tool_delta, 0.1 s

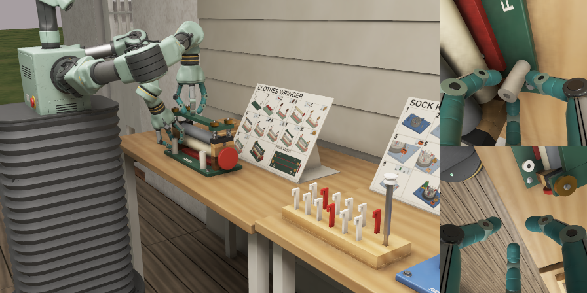R -102 326 1538, -1 100 0, 92 0 -39, 35, tips 0 -26 146, 22 13 147, -22 12 146. L -197 502 1798, 30 90 32, -62 43 -65, 35, tips 0 25 146, 22 -13 147, -22 -13 147. Base. Camera 566, -1 28 96, 100 3 0

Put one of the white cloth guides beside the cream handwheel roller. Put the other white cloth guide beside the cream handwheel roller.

R500500500500500500501t500501500i500500500m500501499 L501500489500500500501t500500500i501499500m500500500 B500500500
